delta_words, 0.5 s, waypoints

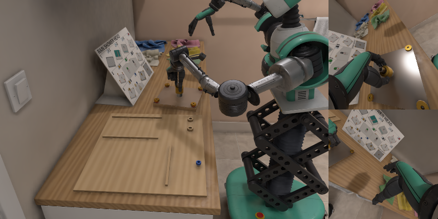R 190 386 1502, 0 100 0, -100 0 10, 96, tips 15 -12 123, 21 106 124, 4 106 125, -13 107 122, -28 104 102. L 55 557 1207, 1 100 -1, 10 -1 -99, 36, tips 15 -23 124, 24 -74 125, 7 -73 125, -10 -39 58, -22 -40 53. Base. Camera 625, -1 49 87, 100 3 0

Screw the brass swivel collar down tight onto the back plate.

R right 1 near 1 tipaway 0 L right 2 up 1 away 1 ccw 62 open 3t500501500i500500500m500498500r500500502l501501502 B500500500
